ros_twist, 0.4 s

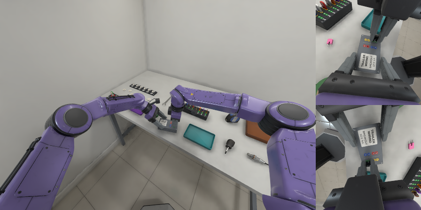R 529 -134 64, 1 0 -100, 95 -31 0, 15. L 563 -69 41, -23 -70 -67, -95 31 0, 69. Camera 131 -6 558, 76 -5 -65, -7 -100 0

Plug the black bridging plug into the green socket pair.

right_twist: {linear: {x: 0.001, y: 0.001, z: 0.008}, angular: {x: 0.00, y: 0.00, z: 0.00}}
right_gripper: {position: 0.000}
left_twist: {linear: {x: 0.000, y: 0.000, z: 0.000}, angular: {x: 0.00, y: 0.00, z: 0.00}}
left_gripper: {position: 0.059}
